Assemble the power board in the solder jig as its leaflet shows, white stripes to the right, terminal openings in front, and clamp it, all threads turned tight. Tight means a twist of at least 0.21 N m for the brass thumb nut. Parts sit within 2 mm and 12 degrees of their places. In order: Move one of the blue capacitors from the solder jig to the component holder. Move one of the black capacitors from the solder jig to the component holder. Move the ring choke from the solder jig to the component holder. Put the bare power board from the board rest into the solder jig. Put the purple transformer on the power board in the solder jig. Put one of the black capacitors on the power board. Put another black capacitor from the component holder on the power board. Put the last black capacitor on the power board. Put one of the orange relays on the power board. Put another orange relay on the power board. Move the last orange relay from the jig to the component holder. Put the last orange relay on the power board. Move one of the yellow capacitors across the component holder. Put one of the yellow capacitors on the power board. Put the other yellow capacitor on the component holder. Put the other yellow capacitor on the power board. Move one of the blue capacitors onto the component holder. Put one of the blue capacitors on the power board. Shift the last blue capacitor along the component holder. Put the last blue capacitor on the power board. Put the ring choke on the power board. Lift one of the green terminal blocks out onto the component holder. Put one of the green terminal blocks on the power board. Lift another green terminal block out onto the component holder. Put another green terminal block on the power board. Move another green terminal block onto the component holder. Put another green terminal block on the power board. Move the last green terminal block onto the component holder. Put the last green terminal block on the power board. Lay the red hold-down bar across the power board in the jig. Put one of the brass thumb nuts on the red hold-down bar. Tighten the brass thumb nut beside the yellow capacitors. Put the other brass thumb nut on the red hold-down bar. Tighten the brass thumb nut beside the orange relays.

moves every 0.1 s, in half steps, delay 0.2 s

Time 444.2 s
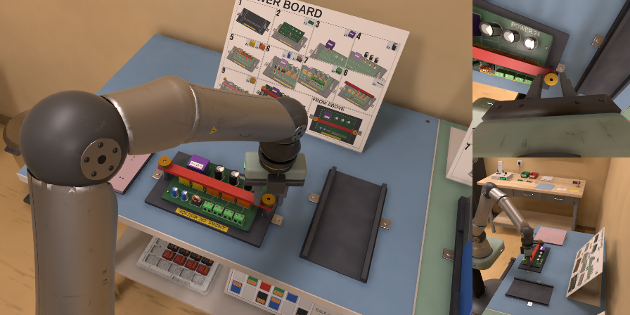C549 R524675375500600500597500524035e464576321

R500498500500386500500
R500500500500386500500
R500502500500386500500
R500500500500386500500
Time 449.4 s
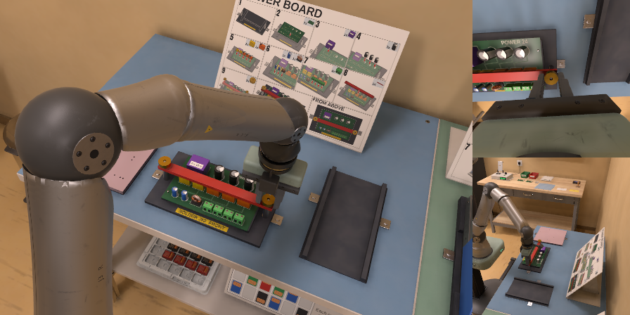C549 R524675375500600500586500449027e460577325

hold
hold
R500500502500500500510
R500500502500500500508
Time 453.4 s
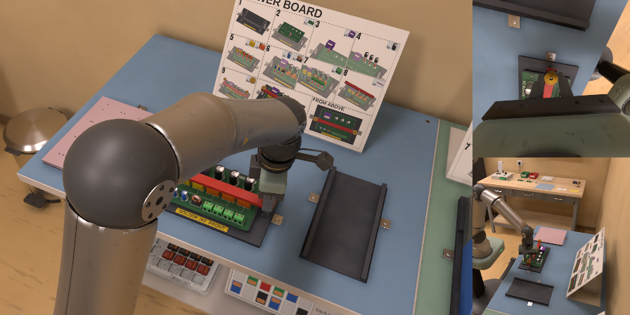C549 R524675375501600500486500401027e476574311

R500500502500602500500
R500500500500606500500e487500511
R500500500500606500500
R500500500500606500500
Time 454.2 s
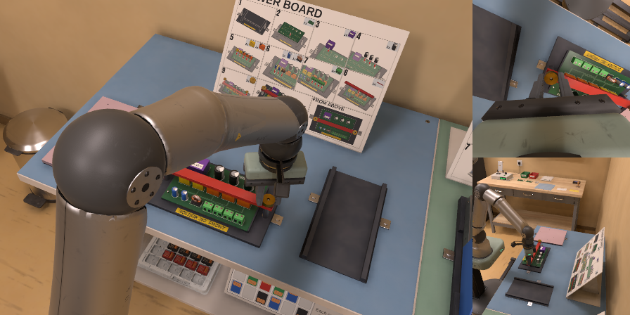C549 R524676375500600499400500500027e473574314

R498500500500606500500
R498500500500606500500
R498500500500606500500
R498500500500606500500
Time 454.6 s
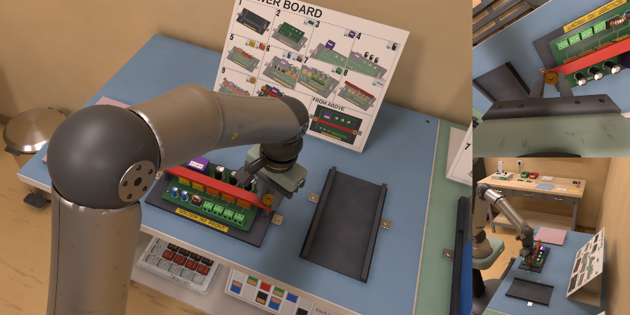C549 R525676375499600500440500580027e471574316

R498500500500606500500
R498500500500606500500
R498500502500606500500
R498500502500608500500
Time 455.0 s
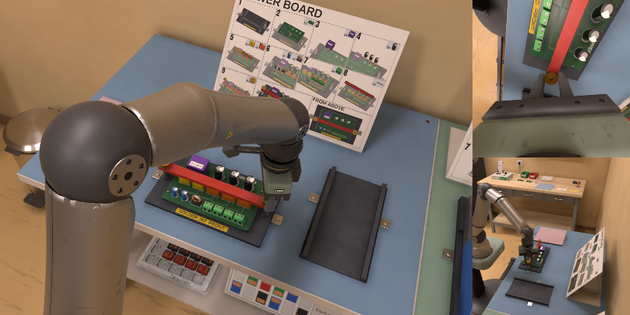C549 R525676375499600500507500600027e469575318

R498500502500606500500e481504515
R498500502500604500500
R498500502500594500500
R500500500500582500500
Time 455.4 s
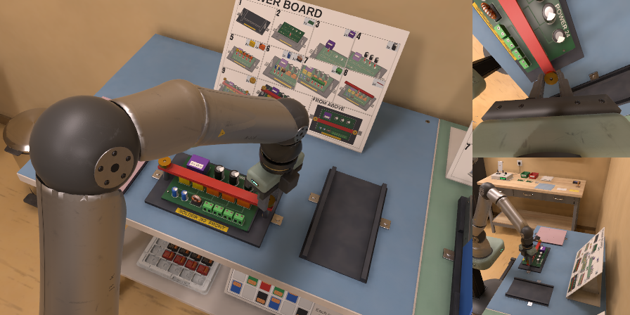C549 R524676375500600500583500555027e465575321

R500500500500568500500
R500500500500554500500
R500500500500532500500
hold
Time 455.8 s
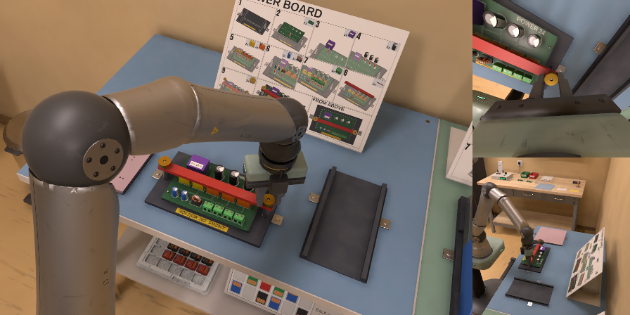C549 R524676375500600500599500511027e463576322

R500500498500504500500
hold
R498500498500502500510
hold
hold
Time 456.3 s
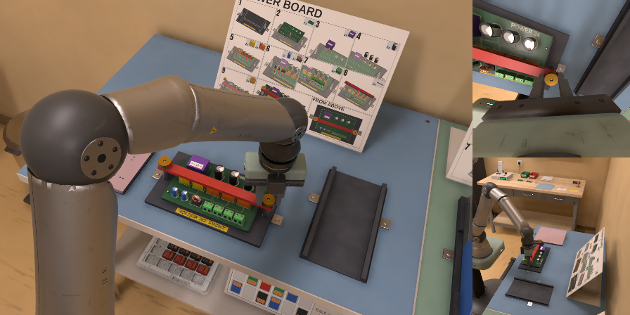C549 R524676375500600501600500502026e463576322

hold
hold
hold
R500486500
R500468500500500500523
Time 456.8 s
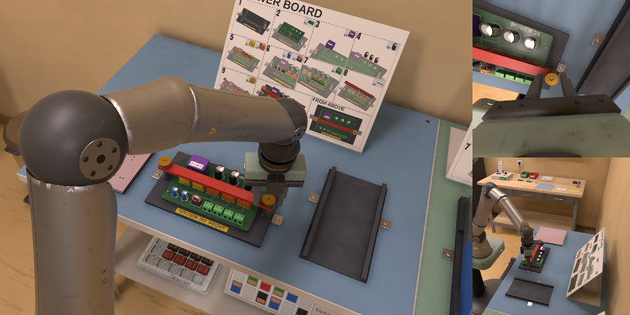C549 R524676375500600501600500501036e463576322

R497446492
R491428479
R487416463
R483414455
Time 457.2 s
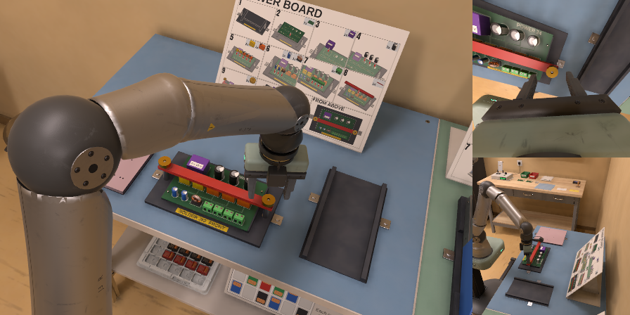C549 R524667374500600501600500501059e462574318

R480422450
R480434450
R485454461
R490472475
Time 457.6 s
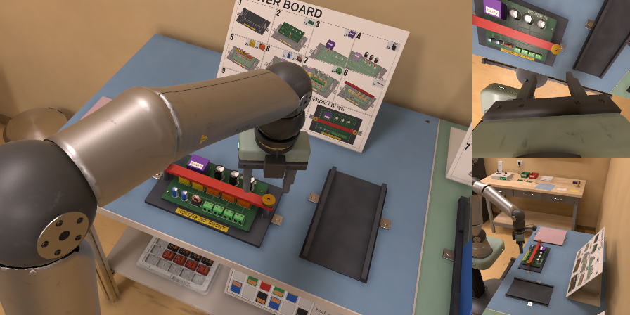C549 R519647362500600501600500501059e462569295

R495486490
hold
R500500500
hold
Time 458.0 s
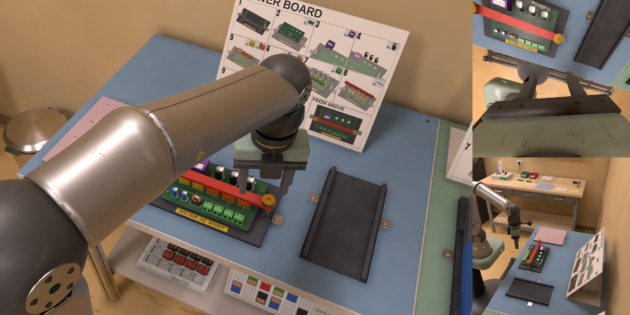C549 R518643359500600501600500501059e462568289

hold
hold
hold
hold
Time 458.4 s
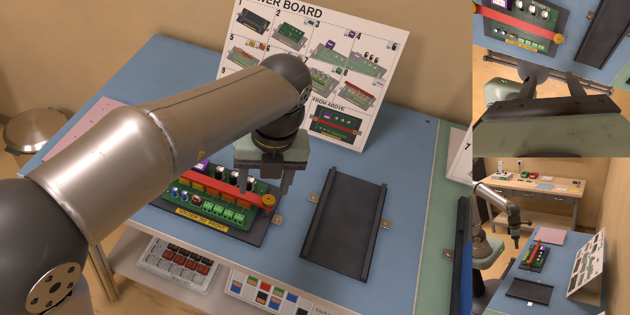C549 R518643359500600501600500501059e462568289

hold
hold
hold
hold
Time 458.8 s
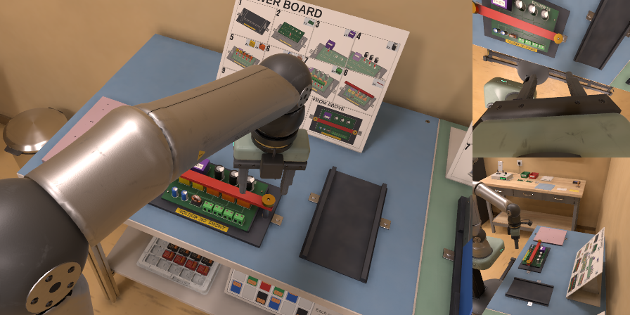C549 R518643359500600501600500501059e462568289

done
